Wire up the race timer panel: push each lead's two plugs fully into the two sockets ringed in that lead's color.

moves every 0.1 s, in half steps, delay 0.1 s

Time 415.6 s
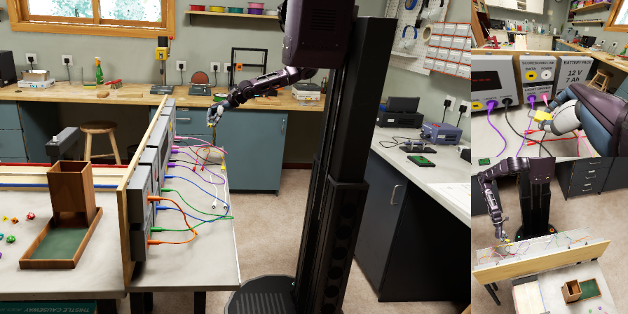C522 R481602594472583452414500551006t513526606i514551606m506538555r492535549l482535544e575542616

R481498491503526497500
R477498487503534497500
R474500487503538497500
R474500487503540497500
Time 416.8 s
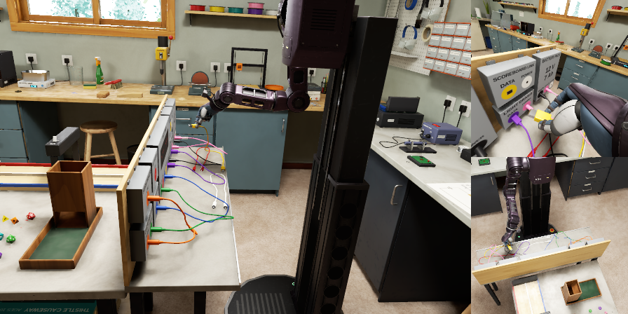C522 R466603590454587485471501596006t513526605i513551606m506538554r492536549l482535544e563567576

R465504488505538494500
R462506488505536491500m500500501
R457506491505530491500
R454506494505520491500
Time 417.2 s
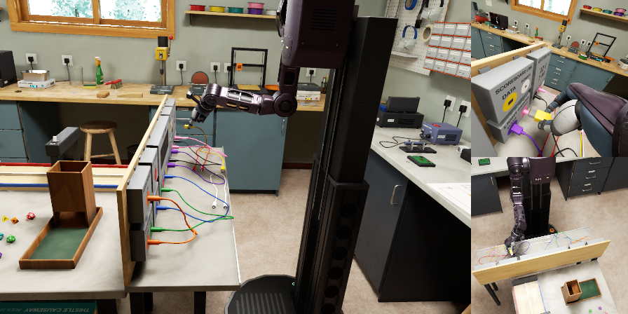C522 R459603589456590499496499600006t513526605i513551606m506538555r492536549l482535544e550570565

R461504495502510494500
R471500496
R484498497
hold
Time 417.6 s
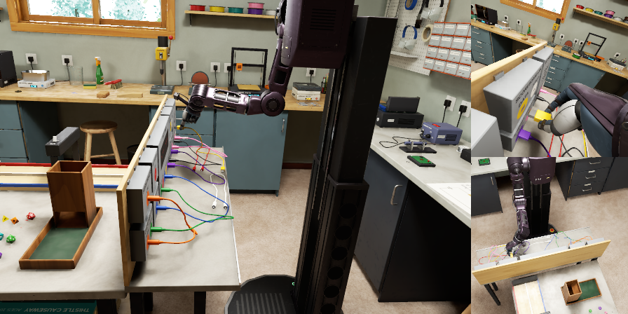C522 R452604588459591504503497600006t513526605i513551606m506538555r492536549l482535544e538569561

hold
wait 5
R496496502501500501500
R490496502
R489496501
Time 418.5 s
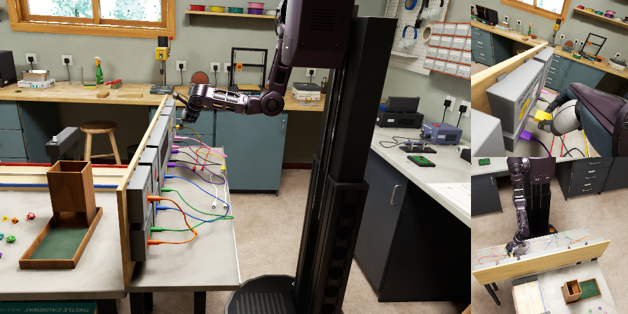C522 R451604589458591504503497600006t513526605i513551606m506538555r492536549l482535544e537569561

R490498499
R491498498
R493498496t500511497
R493500496
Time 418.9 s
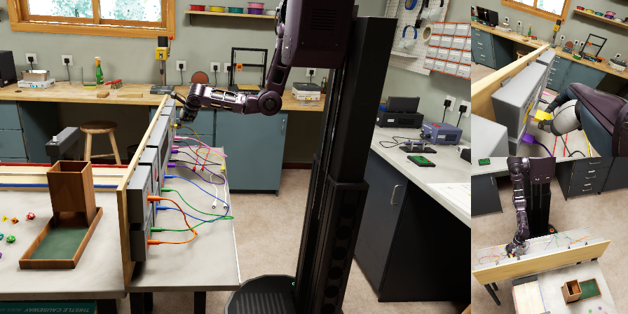C522 R449604589458591504503497600006t513526605i513551606m506538555r492536549l482535544e535568561

R494500498
hold
R497498497
Rt502512496i502487496m500500499
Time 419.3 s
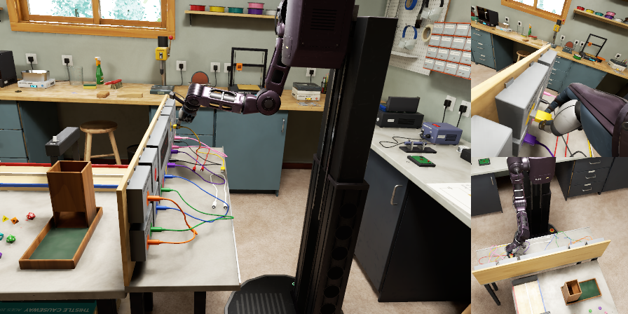C522 R448604589458591504503497600006t512526605i513551606m506538555r492536549l482535544e534568561

Rt502511497i502488497
Rt502512496i502486495r500500499
Rt502514496i502484495m500500499
Rt503515495i503483494r500501499l500500499
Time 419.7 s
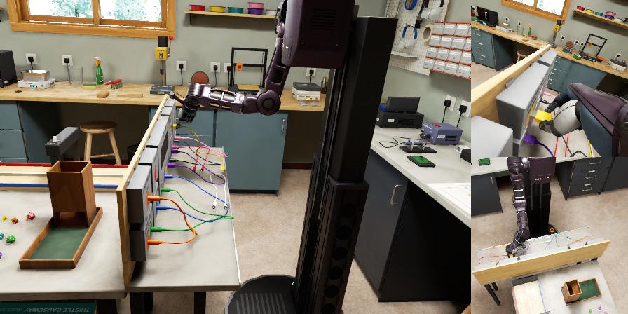C522 R448604589458591504503497600005t512527605i513551607m506538554r492536548l482535544e534568561

Rt503517494i503482493m500500499
Rt503522492i504478491
R498500496501502501500t504525490i505474488
hold
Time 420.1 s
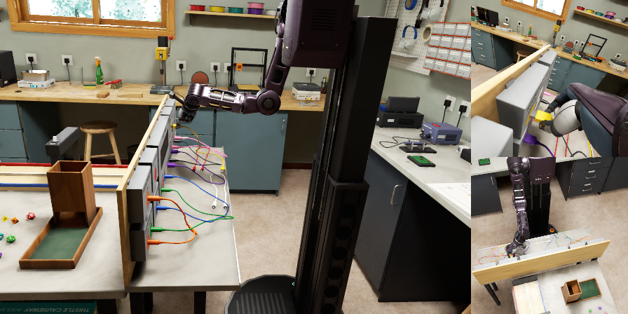C522 R448604589458591504503497600005t512527605i513551606m506538553r492536547l482535543e534568561

R497500495500502500500l500501500
R494500495
R490500494
R487500494
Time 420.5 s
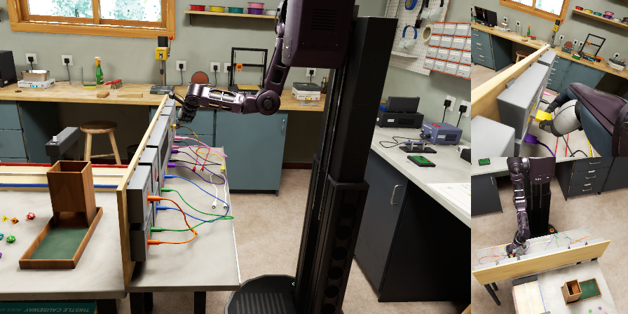C522 R448604589458591505504497600005t512527605i513551606m506538553r492536547l481535543e534568560

R485500492
R487500494
hold
hold
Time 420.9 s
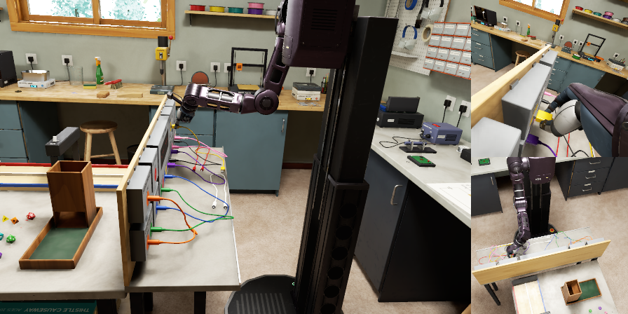C522 R447604588458591505505497600004t511528605i513551606m506538553r492536547l481535543e532568560

hold
R494500495t504516495i503482494
R497500497t501504499i501496499
R499500499t500498500i500501500
R499500499t500496500i500503500
R501500499t500493500i499506499m500500501r500500501l500500501
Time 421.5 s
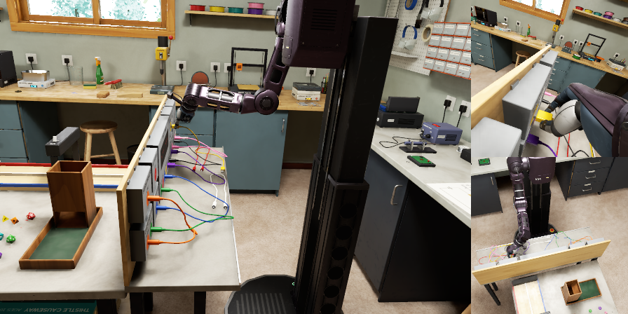C522 R446604588458591505504497600006t511527605i513553607m506538553r492536547l481535543e532568560

Rt502492500i500508498m500498503r500499503l501498502
R508500499500498503500t502496500i500505499m500499503r500500503l501497503
R513500501500494506500i500501500m500499506r500498505l500499503
R521502503501488508500m500500505r500499503l500500502e541508523
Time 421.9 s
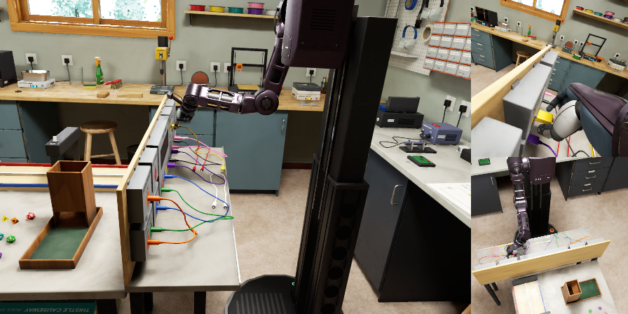C522 R447604588458590504504497600016t512520605i512560605m506536556r492536550l482534545e533568560

R524502503501482511500i500498500m500500505l500500501
R523502501499484510500m500500502r500500502l500500501
R518502500499488507500m500500502l500500501
Rl500500501
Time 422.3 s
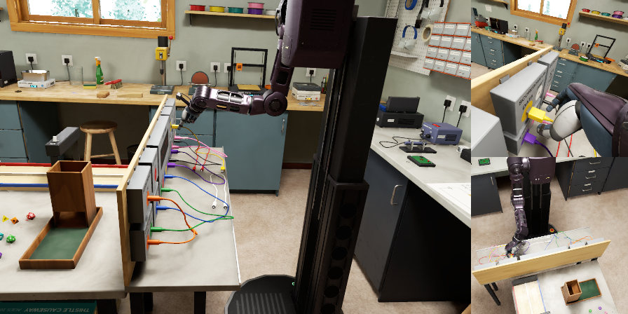C522 R451604589452587500494497600015t513520605i512559606m506536561r492535553l482533547e542569564

Rl500500501
R500500497501500501500r500499501l501499502
hold
hold
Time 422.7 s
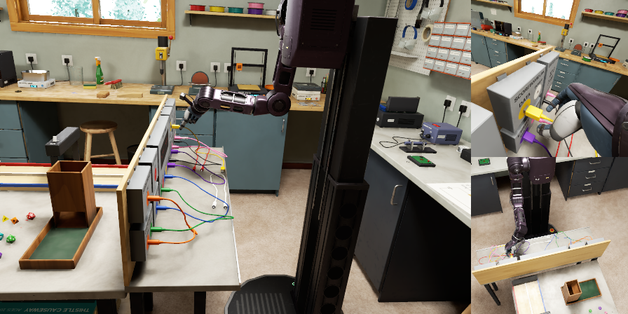C522 R452604589450587499492497600015t513520605i512559606m506536562r492534555l482533548e544570565

Rl500500501
hold
Rt500505500i500494500
R500500500
Rt500505500i501493500
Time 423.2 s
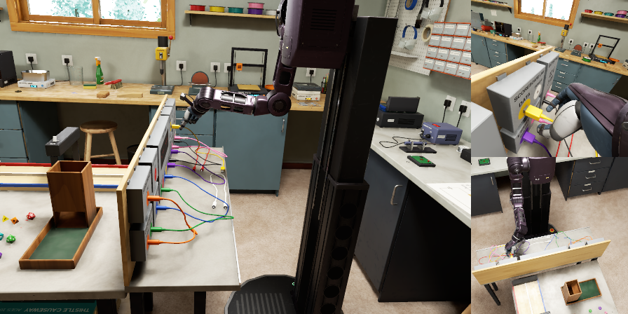C522 R452604589450586499492496600014t513521605i512558606m506536562r492534555l482532550e544570565

Rt500505500i501493500
R499498499t500505500i501493500
Rt500505500i501493500
Rt500505500i501493499
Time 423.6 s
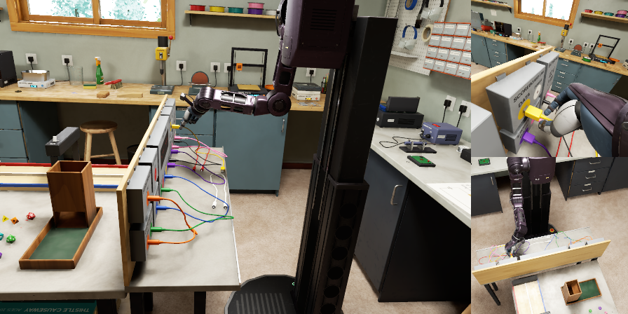C522 R452604589450586499492496600003t513527605i513549606m506536562r492534555l482532550e544570565

Rt500505500
Rt500502499
Rt501508497i502490497m500500499r500500499l500500499
Rt501514495i502484494m500500497r500500497l501500498
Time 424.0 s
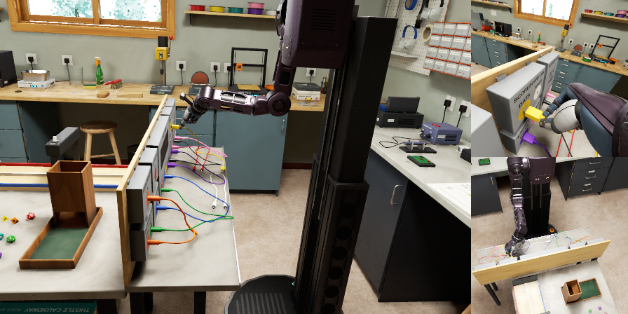C522 R452604589450586499492496600000t513530605i514545606m506536562r492534555l482532550e544570565

Rt502517494i503481492
Rt501514495i500484493m500500497l501500498
Rt499516494i497484493m500500497r500500498l500500498
Rt501513495i501485494r500500498l500500498
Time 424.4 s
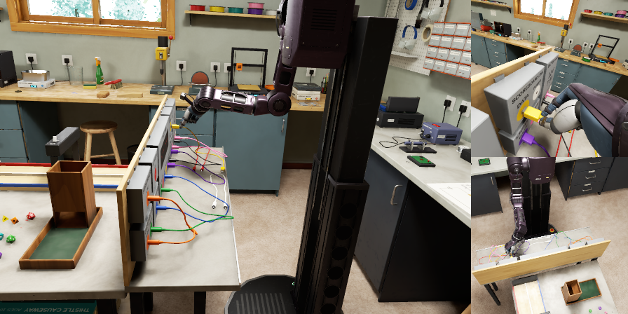C522 R452604589450586499492496600000t513531605i516543606m506536559r492534553l483532548e544570565

Rt501508498i502491497m500500497r500500498l500500498
Rr500501498l500501498
Rm500501498
R496500496
